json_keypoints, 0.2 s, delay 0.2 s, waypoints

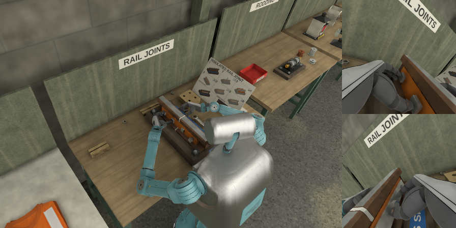R 570 -169 123, 5 94 -34, 100 -5 2, 21, tips 14 21 125, 15 69 126, 6 44 74. L 606 -64 114, 5 -94 -34, -100 -5 0, 71, tips 14 -4 125, 24 -90 125, 6 -90 125. Base. Camera -175 674 1329, 48 -48 -74, -64 -76 8
{"right": {"points": [564.2, -281.9, 164.1, 550.0, -168.3, 122.6, 590.6, -170.2, 123.5], "thumb": [14.1, 20.8, 124.9], "index": [15.1, 69.2, 125.5], "middle": [6.5, 43.5, 73.7]}, "left": {"points": [600.4, 48.2, 155.4, 560.6, -66.6, 113.9, 651.9, -62.0, 114.3], "thumb": [14.5, -3.5, 124.8], "index": [23.6, -89.6, 125.4], "middle": [6.5, -90.1, 125.2]}, "base": [0.0, 0.0, 0.000]}

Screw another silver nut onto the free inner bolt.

{"right": {"points": [557.8, -282.1, 156.2, 546.3, -168.6, 115.0, 581.5, -170.2, 115.8], "thumb": [15.3, 25.4, 124.2], "index": [15.2, 68.9, 125.3], "middle": [6.5, 43.6, 73.8]}, "left": {"points": [600.8, 47.6, 154.4, 561.1, -67.2, 112.8, 652.4, -62.5, 113.2], "thumb": [15.0, -3.4, 124.8], "index": [23.7, -89.8, 125.3], "middle": [6.5, -90.3, 125.3]}, "base": [0.2, 0.3, 0.000]}
